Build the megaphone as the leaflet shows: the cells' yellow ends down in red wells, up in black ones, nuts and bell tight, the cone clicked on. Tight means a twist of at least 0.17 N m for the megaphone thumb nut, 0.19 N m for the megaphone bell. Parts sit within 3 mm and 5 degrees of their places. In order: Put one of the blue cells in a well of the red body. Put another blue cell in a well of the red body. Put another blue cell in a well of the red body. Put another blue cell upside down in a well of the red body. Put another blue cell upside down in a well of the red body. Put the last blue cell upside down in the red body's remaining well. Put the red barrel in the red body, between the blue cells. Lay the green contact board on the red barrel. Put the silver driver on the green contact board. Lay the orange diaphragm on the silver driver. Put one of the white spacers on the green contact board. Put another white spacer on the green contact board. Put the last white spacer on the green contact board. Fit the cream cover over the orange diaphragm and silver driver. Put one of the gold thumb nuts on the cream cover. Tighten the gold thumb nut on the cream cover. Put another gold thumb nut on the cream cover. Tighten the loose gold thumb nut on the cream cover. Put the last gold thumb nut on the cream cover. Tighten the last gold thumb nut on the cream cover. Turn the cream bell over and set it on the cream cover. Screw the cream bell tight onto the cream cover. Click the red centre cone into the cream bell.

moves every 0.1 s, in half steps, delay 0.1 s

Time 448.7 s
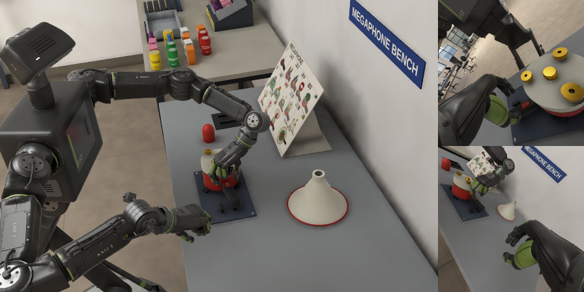C536 R464739486517597514576478561019t515530624i524564625m506564625r490540566l479539559e377702420 L483767571496599490595507531044t515483624i524424625m506423625r490460566l479461560e450705619

hold
hold
hold
L498498501
hold
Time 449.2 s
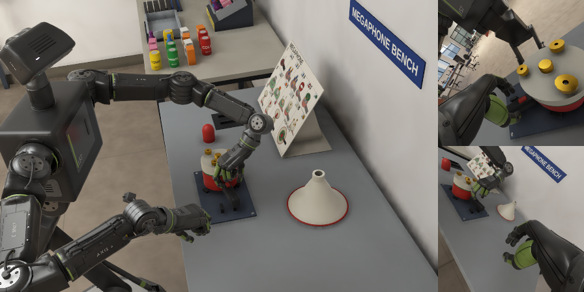C536 R464739486517597514576478561019t515530624i524564625m506564625r490540566l479539559e377702420 L485768571497599489595507532044t515483624i524424625m506423625r490460566l479461560e450705619

hold
L498500501
L496510499501500498500
L495520496499500496500e501504496
L493524494499500496500
L495524495
L495524495501500496500
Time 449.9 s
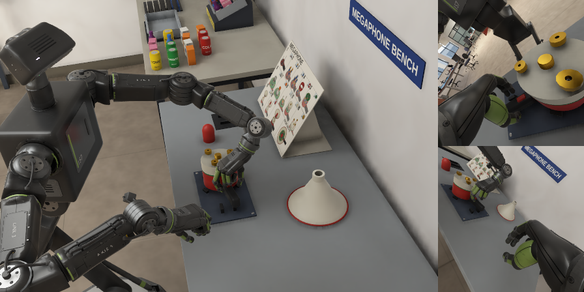C536 R464739486517597514576478561019t515530624i524564625m506564625r490540566l479539559e377702420 L484773570499599489595504532044t515483624i524424625m506423625r490460566l479461560e450707618

L495522495
L497512497499500498500
hold
hold
L497498503
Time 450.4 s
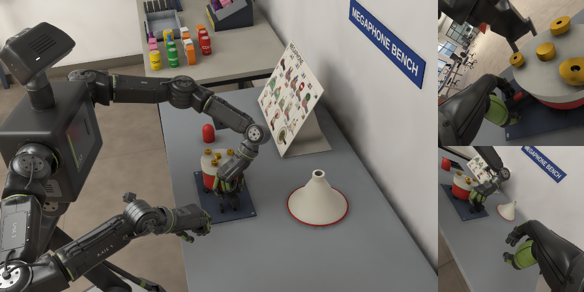C536 R464739486518597514576478561019t515530624i524564625m506564625r490540566l479539559e377702420 L484777568501599489595503532044t515483624i524424625m506423625r490460566l479461560e450709618

Lt500495500i500505500m500505500
hold
Lt500495500i500505500m500505500
Lt500496500i500505500m500505500
Lt500496500i500504500m500505500
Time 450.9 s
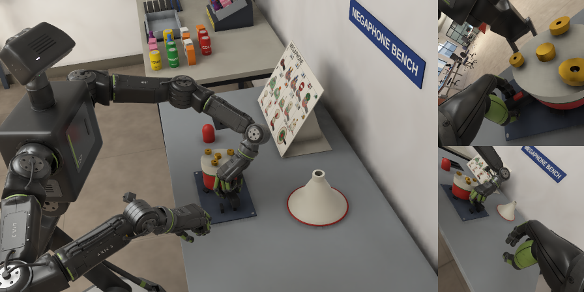C536 R464739486517597514576478561019t515530624i524564625m506564625r490540566l479539559e377702420 L484777568501599489595503532032t515477625i524430625m506430626r490460566l479461560e450709618

Lt500496500i500505500m500505500
Lt500495500i500505500m500505500
Lt499500500i500505500m500505500
Lt500495499i499501500m500502499
Lt501486496i499505498m500505497r500499498l500500498
Lt502477493i498508497m500509496r500500497l500500497
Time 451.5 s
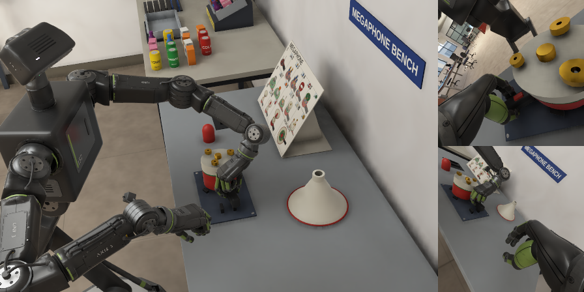C536 R464739486518597514576478561019t515530624i524564625m506564625r490540566l479539559e377702420 L484777568501599489595503532024t515474624i524435625m506435625r490460566l479461560e450709618

Lt502476493i499510497m500511496r500500497
Lt502477493i499511497m500511496r500500497l501500497
Lr500500497
Lr500500497l501499498
Lr500500497l500500498
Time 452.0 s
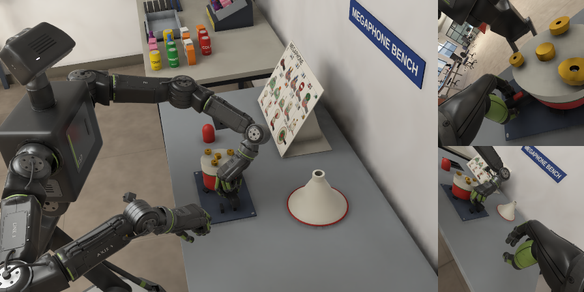C536 R464739486517597514576478561019t515530624i524564625m506564625r490540566l479539559e377702420 L484777568501599489595503532022t515473624i524435625m507435625r490460560l479460555e450709618

hold
Lr500499497l500500498
L495494503
L495492505496502499500
L495492505497504497500r499499499l500499499
L493492504499506498500
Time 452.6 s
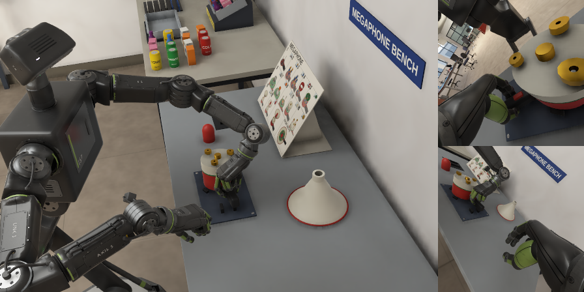C536 R464739486517597514576478561019t515530624i524564625m506564625r490540566l479539559e377702420 L484776568502599487595502530022t515473624i524435625m507435625r490459557l479460552e450709619

L491494504501506498500
L491494504500506500500r500498499l500499499
L491494502500506500500
L491494502500506500500
L491496504501506498500
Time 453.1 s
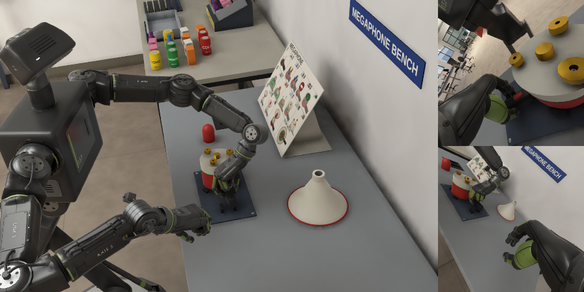C536 R464739486517597514576478561019t515530624i524564625m506564625r490540566l479539559e377702420 L482776568501599487597502525022t515473624i524435625m507435625r490457556l478458551e450708620

L491496504501508498500
L491494504500508500500
L490494506500506500500
L490496506501506498500
L490496506501506498500
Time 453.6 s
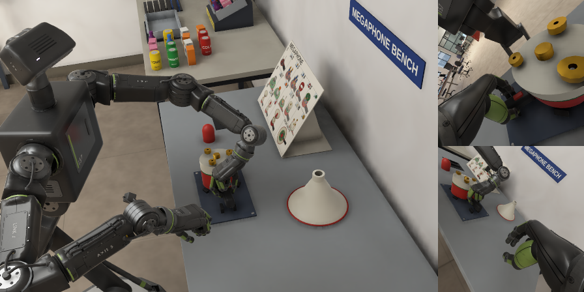C536 R464739486517597514576478561019t515530624i524564625m506564625r490540566l479539559e377702420 L480776568502599487598501519022t516473624i524435625m507435625r490457556l478458551e450708620

hold
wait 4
L495496509502502501500
L495498511
L496498514500502500500
L496498515500504500500
